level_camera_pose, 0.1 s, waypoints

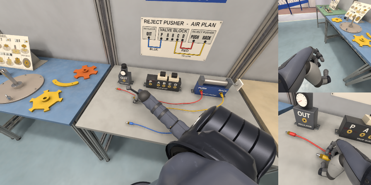R -27 637 564, -40 90 15, 33 -1 94, 14, tips 18 26 106, 17 67 107, 6 43 74, -10 41 65, -22 39 59. L -545 397 -52, 19 81 56, 97 -8 -22, 14, tips 17 -26 107, 17 -68 108, 7 -43 74, -10 -40 66, -21 -39 60. Base. Head -42 45. Camera 635, 0 71 70, 100 0 0
R493659391460590515533499594014t500500500i500500500m500500500r500500500l500500500 L364599237519581556597492478014t500500500i500500500m500500500r500500500l500500500 B500500500 E500500

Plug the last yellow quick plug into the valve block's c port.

Ri499502502r500500501l501500499 L364599237519580556597491479015 E501500
